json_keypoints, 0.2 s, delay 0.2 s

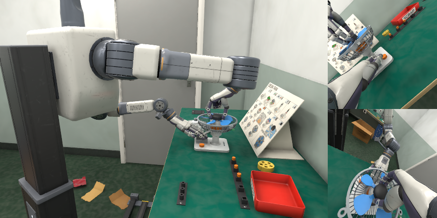R 573 -258 1025, 0 -1 -100, -26 97 -1, 40, tips 15 20 124, 24 74 125, 6 75 125, -10 41 59, -21 41 54. L 502 -127 880, 6 -12 -99, -39 91 -14, 30, tips 56 -104 74, 27 -144 97, 4 -153 102, -18 -145 98, -40 -122 85. Base. Camera -334 -716 1356, 72 63 -29, 65 -76 -1
{"right": {"points": [573.2, -257.1, 1145.3, 580.5, -287.1, 1025.5, 565.0, -229.2, 1025.1], "thumb": [15.3, 19.7, 124.1], "index": [23.9, 74.1, 125.0], "middle": [5.9, 75.1, 124.8], "ring": [-9.6, 41.0, 59.2], "little": [-21.2, 40.8, 53.9]}, "left": {"points": [494.7, -112.1, 998.6, 492.3, -104.1, 876.3, 511.8, -149.5, 883.1], "thumb": [55.9, -103.6, 74.5], "index": [26.6, -143.5, 96.6], "middle": [4.1, -153.5, 101.7], "ring": [-17.6, -144.9, 97.6], "little": [-39.5, -122.5, 85.0]}, "base": [0.0, 0.0, 0.000]}

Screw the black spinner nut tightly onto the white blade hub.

{"right": {"points": [575.0, -258.6, 1145.0, 569.1, -280.1, 1024.9, 580.8, -236.4, 1025.1], "thumb": [18.0, 43.8, 118.1], "index": [22.5, 62.7, 123.0], "middle": [6.0, 62.5, 121.9], "ring": [-10.6, 42.1, 58.2], "little": [-21.2, 40.8, 52.9]}, "left": {"points": [496.3, -113.5, 989.5, 493.5, -107.0, 868.5, 507.3, -139.0, 871.5], "thumb": [56.0, -103.6, 74.5], "index": [26.6, -143.9, 96.6], "middle": [6.0, -135.5, 117.7], "ring": [-17.5, -144.8, 97.7], "little": [-39.8, -123.3, 85.3]}}
